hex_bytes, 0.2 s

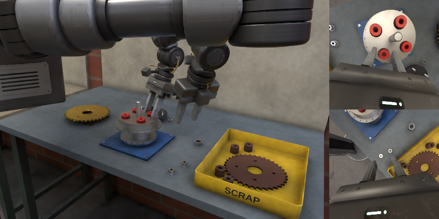R 69 287 683, -18 94 30, 86 0 50, 42. L -37 356 888, -30 94 -17, -51 0 86, 42. Base. Camera 471, 1 36 93, 100 -3 0

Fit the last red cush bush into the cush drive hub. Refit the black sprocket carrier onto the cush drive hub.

82083F8387F97E47FA9D38207FF7A77FF7F47FE9EF800800800
